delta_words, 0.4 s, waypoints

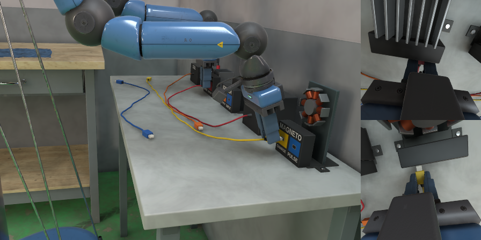R 217 274 717, 34 94 8, 24 0 -97, 16. L 105 277 1225, 5 100 1, 25 0 -97, 16. Base. Camera 1162, 1 33 95, 100 -4 0

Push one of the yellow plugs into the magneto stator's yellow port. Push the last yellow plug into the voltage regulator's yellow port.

R near 3 close 16 L left 5 down 1 near 2 tipnear 1 tipleft 1 close 16 B500500500
